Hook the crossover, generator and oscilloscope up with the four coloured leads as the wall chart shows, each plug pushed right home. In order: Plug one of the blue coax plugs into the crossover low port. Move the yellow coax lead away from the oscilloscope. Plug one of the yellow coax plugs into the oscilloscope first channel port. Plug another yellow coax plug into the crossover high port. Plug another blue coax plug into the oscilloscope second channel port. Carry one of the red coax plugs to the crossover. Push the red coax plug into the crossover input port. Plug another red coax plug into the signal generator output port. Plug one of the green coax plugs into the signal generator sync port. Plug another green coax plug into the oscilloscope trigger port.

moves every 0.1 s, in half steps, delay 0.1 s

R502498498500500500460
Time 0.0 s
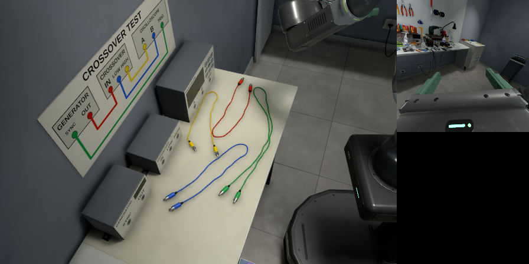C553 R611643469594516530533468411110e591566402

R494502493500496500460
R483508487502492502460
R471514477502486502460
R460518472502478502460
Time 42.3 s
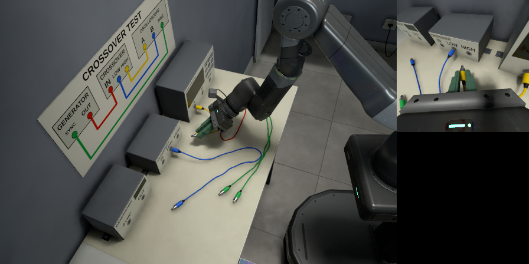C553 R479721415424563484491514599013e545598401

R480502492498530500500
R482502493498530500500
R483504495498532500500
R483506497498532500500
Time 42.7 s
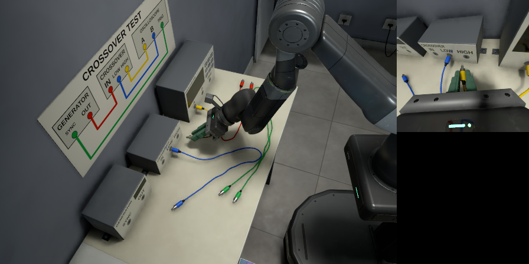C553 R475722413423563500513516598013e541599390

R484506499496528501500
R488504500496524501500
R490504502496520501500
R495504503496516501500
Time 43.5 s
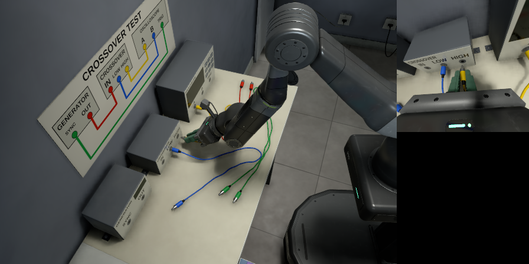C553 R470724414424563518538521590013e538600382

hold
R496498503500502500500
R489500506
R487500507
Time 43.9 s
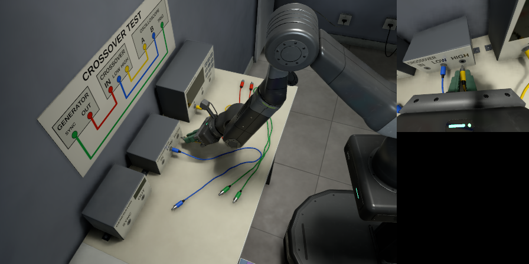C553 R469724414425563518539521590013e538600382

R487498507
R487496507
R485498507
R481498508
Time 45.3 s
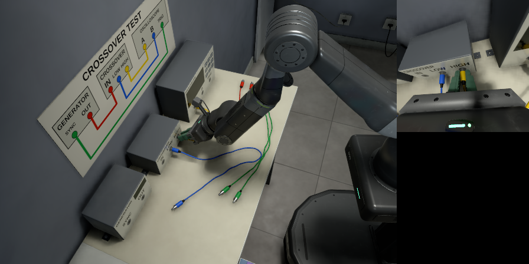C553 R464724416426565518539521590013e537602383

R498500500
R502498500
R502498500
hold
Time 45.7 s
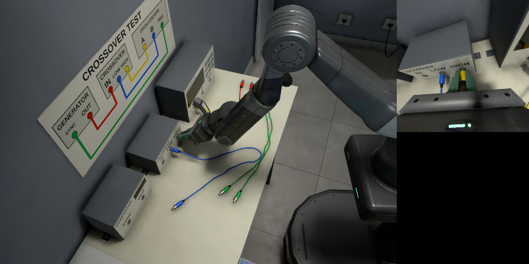C553 R464724416425563518539521590013e537602383

hold
R502498500500500500516
hold
hold
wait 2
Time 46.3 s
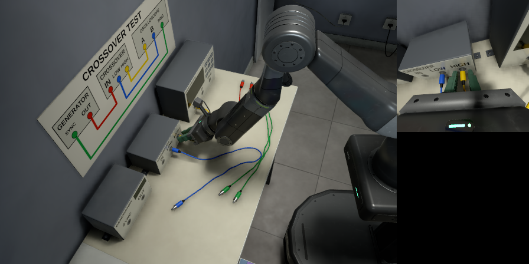C553 R465724416425563518539521590029e537602383

hold
R507494494500498500500
R518484488500496500500
R532472479500492500500
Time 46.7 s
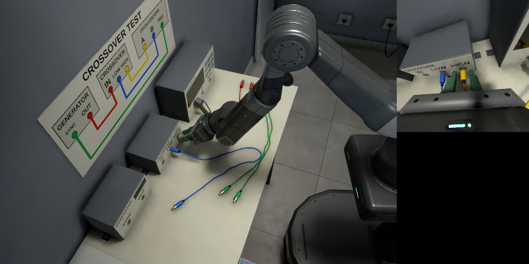C553 R466723415425564517538521590029e538600383

R544464467502486498500
R546460448505478497500
R545460430508470498500
R536466417508466500500
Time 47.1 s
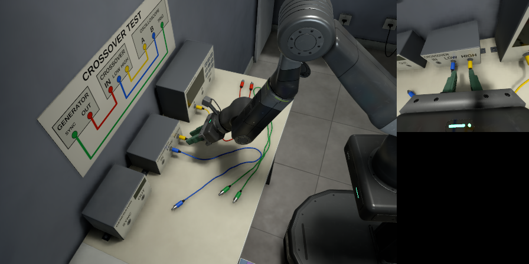C553 R475715405424564508524517596029e545591379

R525476411508464500500
R512488410506462499500
R502494408506462501500
R494504409506462501500
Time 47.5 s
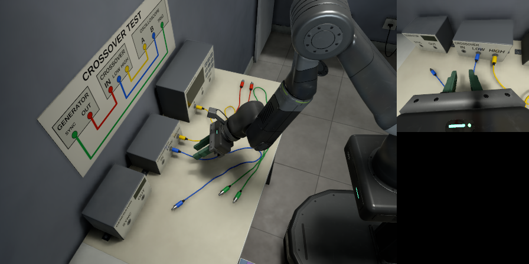C553 R478712385424564490497511599029e547587373

R486510409506462501500
R479518415507464503500
R471526420507464505500
R466532431505464503500
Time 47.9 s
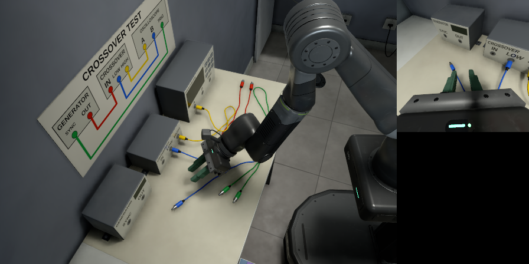C553 R474716367428564474470505595029e542592367

R465532450505470503500
R469530468505476503500
R475524479505482503500
R482518489503488504500
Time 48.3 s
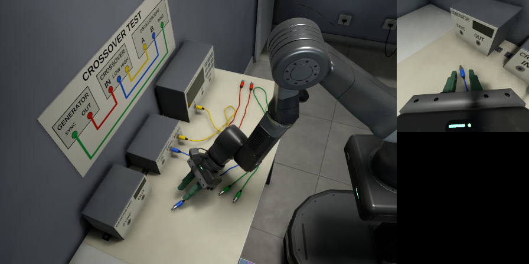C553 R467723358433564463452501588029e536600367

R489510494
R496506499500496502500
hold
R500500502500500500500
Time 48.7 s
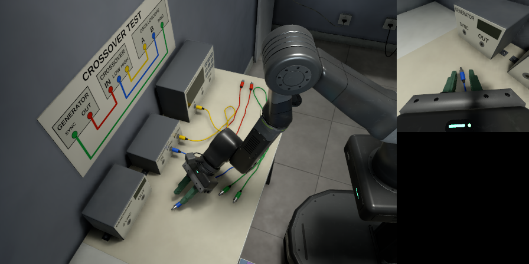C553 R465724357434564461449500586029e535602368

hold
R502498500
R499506496500492500500
R496520493500478500500
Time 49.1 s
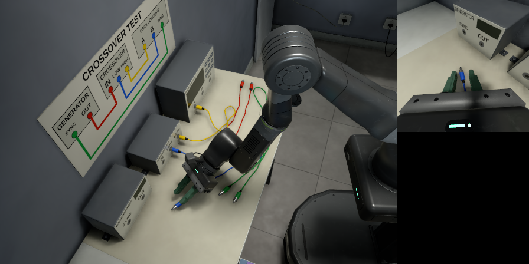C553 R464725357434564459447500585029e534603369

R496530493500476500500
R497528495
R497522496
R499514496
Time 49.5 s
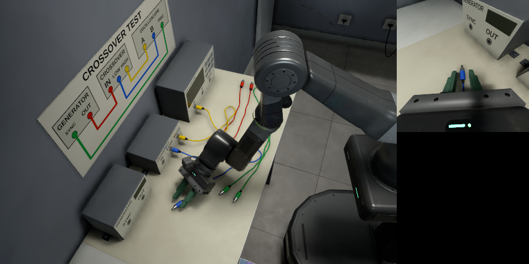C553 R463731356439564453439500579029e531609372

R502508498
hold
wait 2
R500498500500500500472
hold
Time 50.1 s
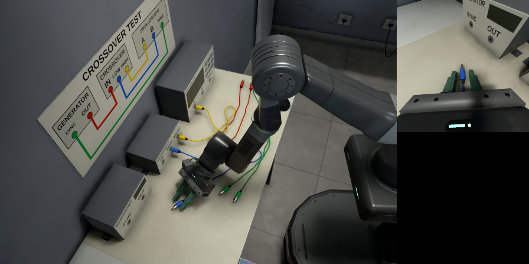C553 R463732356439564453439500579029e530610372

hold
hold
hold
hold
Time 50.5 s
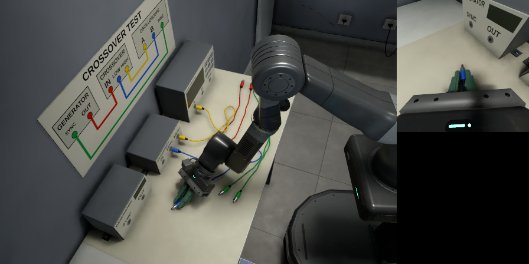C553 R463732356439564453439500579013e530610372

R503490505
R507478513498506500500
R511468526498512500500
R519462543498516500500
R525458564498520498500
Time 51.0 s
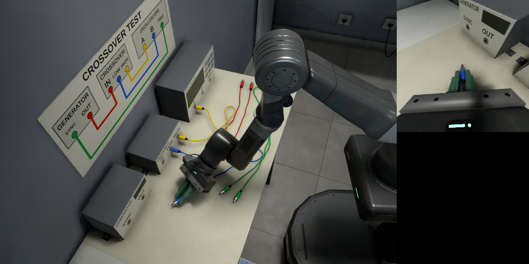C553 R464727360436563456443501582013e534605374

R533460581496526499500
R539466592496528499500
R540474598497526496500
R539480600499526496500
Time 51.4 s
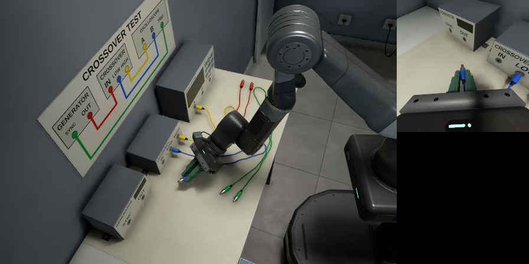C553 R472720378430563466460504591013e541596383

R539484600500526498500
R539486600500526498500
R541490600500528498500
R539494600500528498500
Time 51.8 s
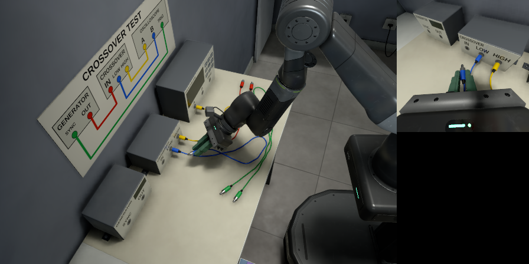C553 R480717400426564480478506597013e547593393

R537496603500526500500
R535500603500526500500
R535502603500526500500
R533504603500528500500
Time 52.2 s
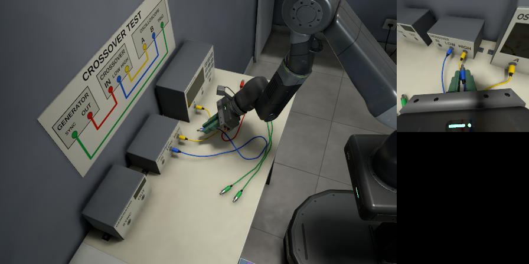C553 R488716422424564494498506600013e552592404

R531506604500528500500
R527510605500530500500
R523514605498530500500
R516516599498530500500
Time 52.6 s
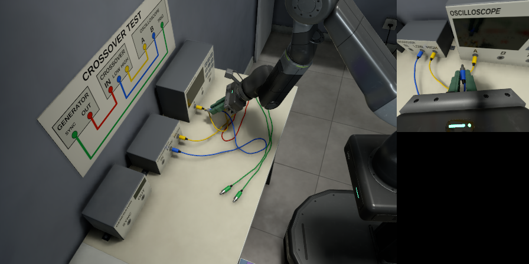C553 R494718445424564510519507598013e555596414

R507518584498526502500
R499518564498520502500
R495516546498516502500
R494512530498512500500
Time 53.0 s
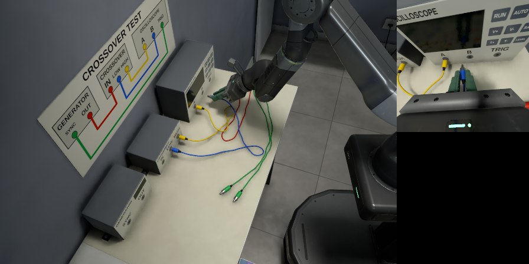C553 R495723463426564522536510593013e554601420

R495506515
R497502505500502500500
hold
hold
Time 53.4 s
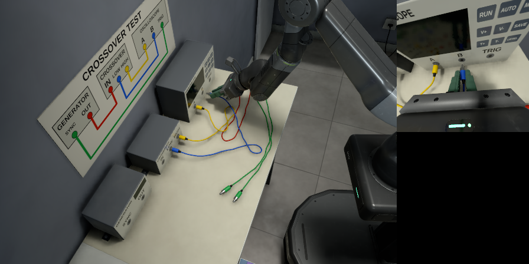C553 R494725466427564524540511591013e554603421

hold
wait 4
R494498499
R486498503500502502500
R485498505
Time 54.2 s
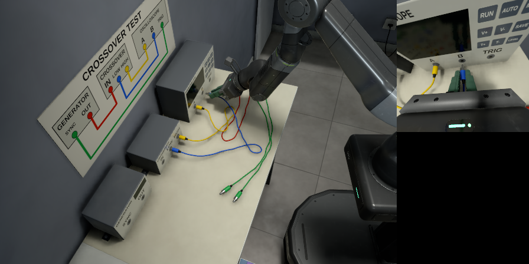C553 R492725466427563525540511591013e553603420

R487498505
R487496505
R485496505
R483496506
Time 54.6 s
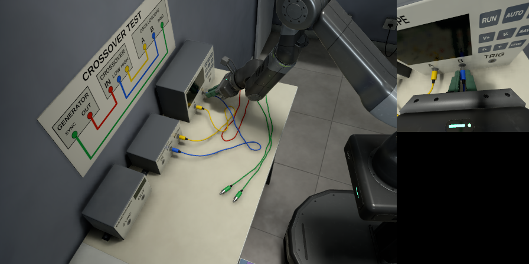C553 R489724468427564525540511591013e552604420

R481498508
R479498508
R479498508
R481498506
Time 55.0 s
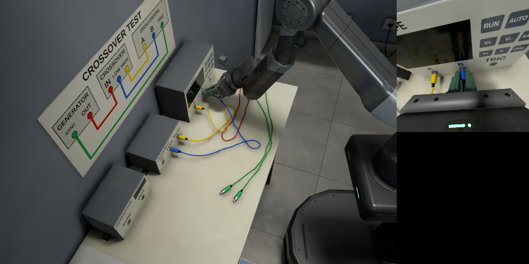C553 R488724468428564525540511591013e552605420

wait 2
R479498508
hold
R487498505
R494498501
R500498498
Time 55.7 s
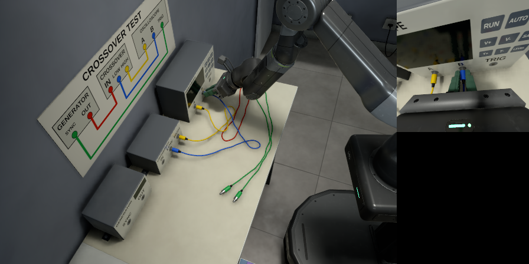C553 R488724468427564525540511591013e552605420

R504498497
hold
hold
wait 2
R505496497
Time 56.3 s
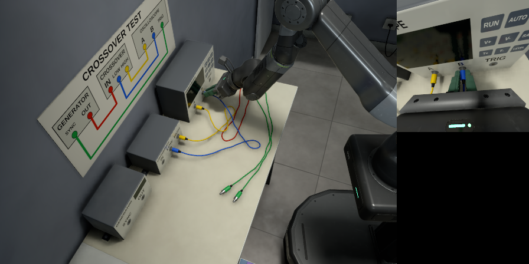C553 R488725468427563525540511591013e552605420

hold
hold
R502496498
hold
hold
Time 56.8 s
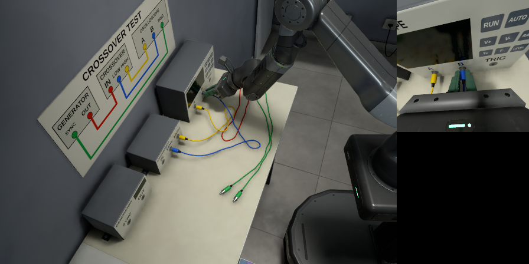C553 R488725468427563525540511591013e552605420

hold
R502498498
hold
hold
hold
R502498498500500500516
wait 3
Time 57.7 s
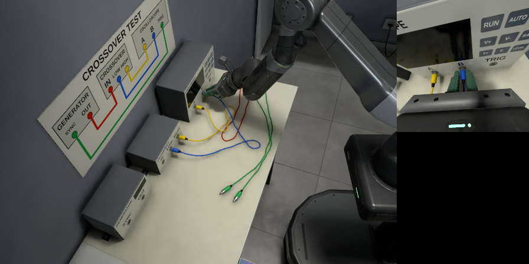C553 R488725468427563525540511591029e552605420

R504496499
R507492496497502496500
R513486495493504493500
R515482495488506492500
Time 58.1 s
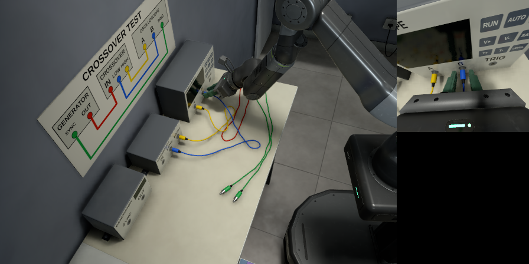C553 R488724468428565525542512590029e553603420

R520480496485510489500
R524478497484514483500
R526478499486518480500
R529480502488524480500
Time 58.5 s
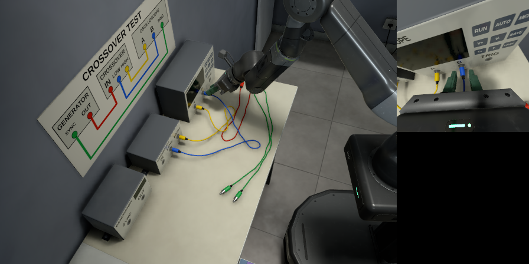C553 R493720468437575523551516585029e557596418

R529482504492528481500
R530486506496530482500
R528490509498530482500e509486492
R528492509501532484500e507490496
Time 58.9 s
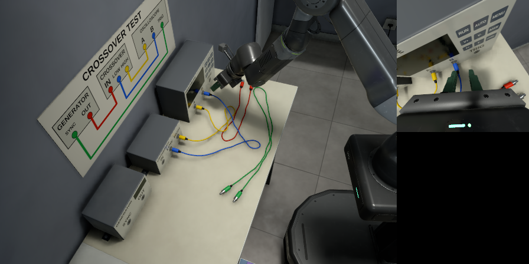C553 R499717469454584530569512571029e560591415

R531494512505534487500e501494494
R531496510508534488500
R531498512511534492500
R529500512513534493500
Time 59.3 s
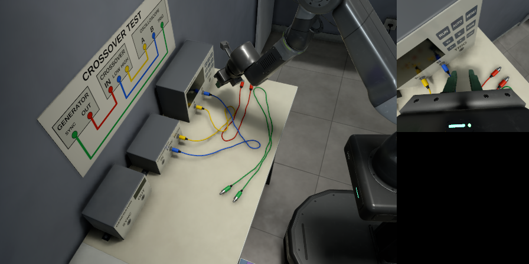C553 R505716472472586543585502552029e560590413

R529502514515534495500
R529502514516534497500
R529504514516534499500
R529506514516532501500
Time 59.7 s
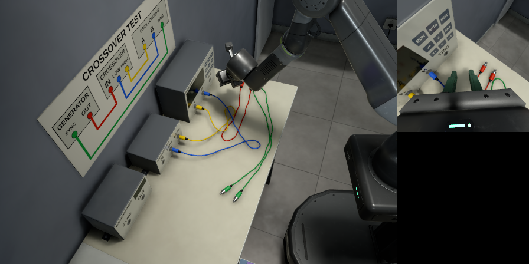C553 R511716476488581557596494529029e557593413

R530508516517532503500
R532510518517532503500
R530512516517532505500
R529514514515534505500
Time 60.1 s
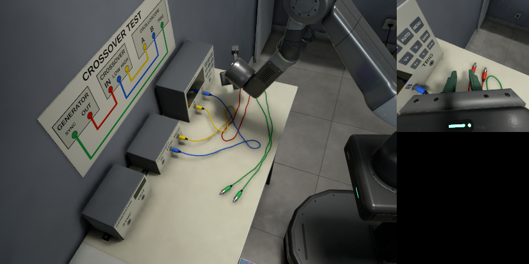C553 R518719480503572569600495501029e553598414

R529516514515532503500
R525516511513528503500
R520514508509524504500
R517510505507520503500
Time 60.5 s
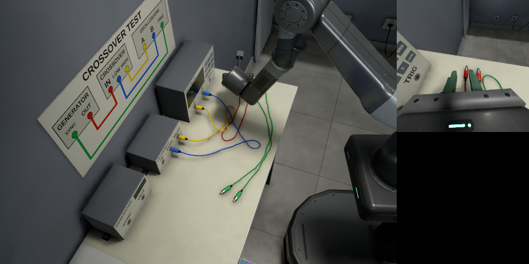C553 R523723483515566573598498481029e549604415

R511506502504514501500
R506504501502508502500
R506502499502504502500
hold
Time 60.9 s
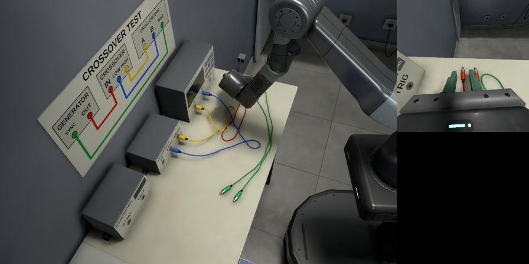C553 R525724484521564573596500472029e547607416

hold
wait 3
R500498500
hold
R500498498
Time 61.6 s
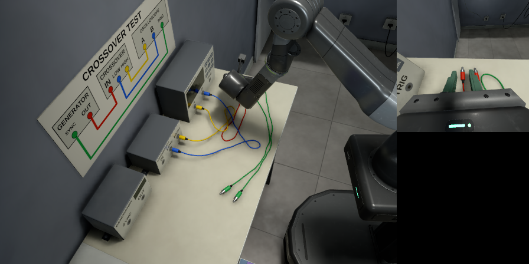C553 R524724484521564574596500472029e547607416

hold
hold
R503514504500502500500
R502528508
R502532508
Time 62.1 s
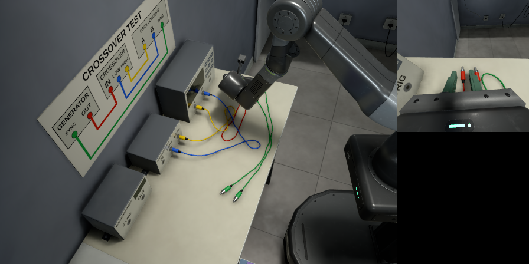C553 R524728485522564573596500471029e546610417

R503526504
R504516501
R502508500
R500502500
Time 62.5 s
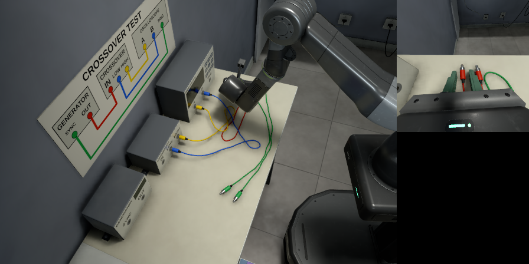C553 R525732486522564573596500471029e545613419

hold
hold
hold
R502498498500500500472
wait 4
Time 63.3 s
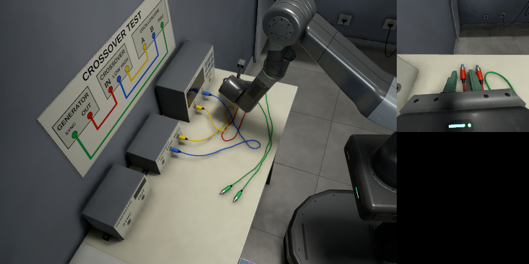C553 R525732486522564573596500471013e545614419

hold
R501492494500496500500
R496482489502492500500
R489470478502486500500
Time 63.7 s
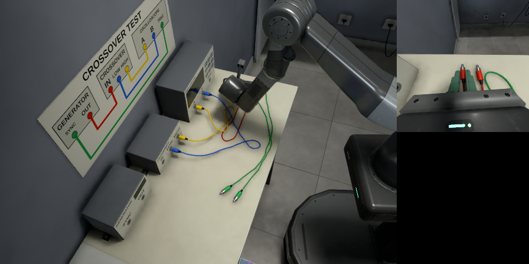C553 R524731485521564574596500473013e545612418

R482462463502480500500
R473460446502474500500
R465462430500470500500
R459466417500466500500
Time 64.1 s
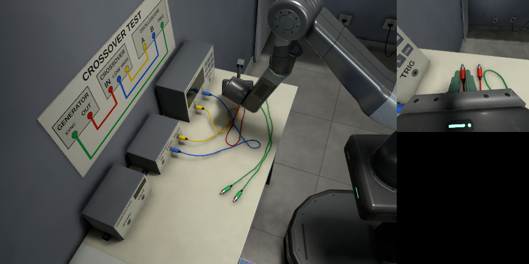C553 R519724476508563577599500489013e547603411

R455470411500466498500
R453476410498466498500
R451482408498466500500
R450486406498466500500
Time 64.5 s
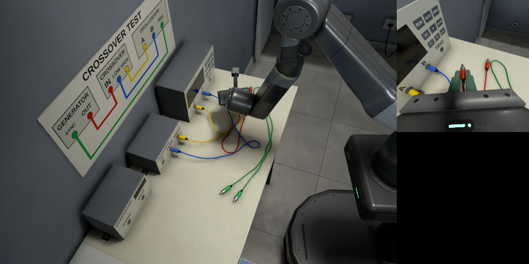C553 R509718457489564576599499515013e547596401

R450490404498468500500
R450492406498468500500
R450494406498466500500
R448496406498466502500
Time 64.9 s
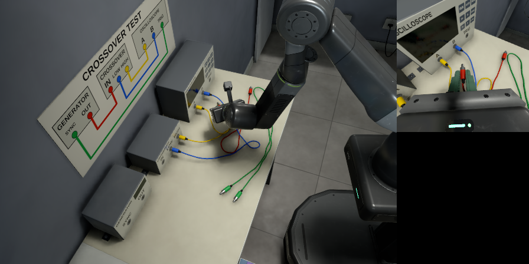C553 R498716436471564571592499539013e546593391

R446498407498468502500
R444502407498466502500
R442504408498466500500
R441506410498466500500
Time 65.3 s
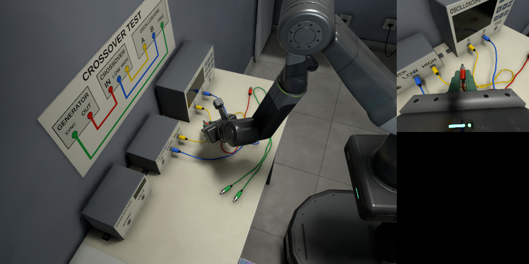C553 R486717416454564561580500560013e543593382

R439508412498464502500
R440512418498464502500
R438516425498464502500
R440518437500466500500
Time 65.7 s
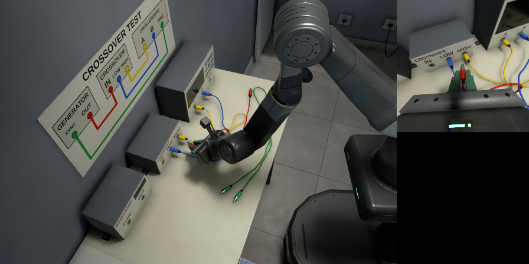C553 R472719398439564547562501579013e540597377

R447518452500470500500
R459516468500476500500
R470514482500482500500
R480510492502488500500
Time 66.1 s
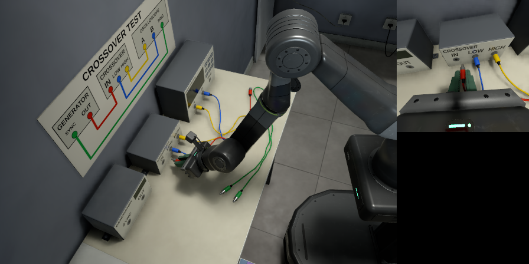C553 R462723388431564534544501590013e536601378

R487506497
R494502499500498500500
hold
R502498500
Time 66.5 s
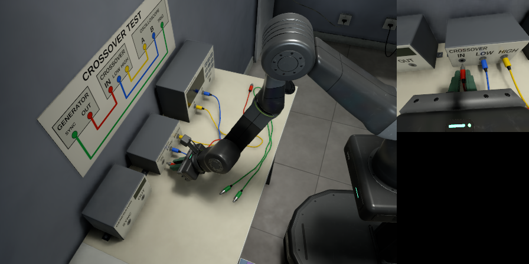C553 R459724387430564531541500591013e536603378

hold
hold
R496498503500498502500
R491498504
R487498507
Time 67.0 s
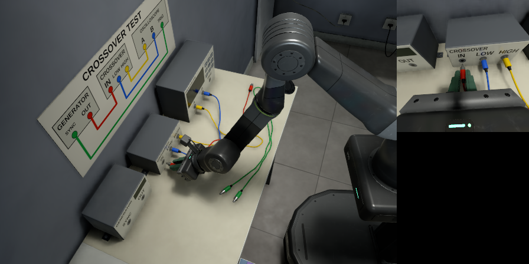C553 R458724388429564531540500592013e535603379

R487498507
R487498507
R485498507
R481498508
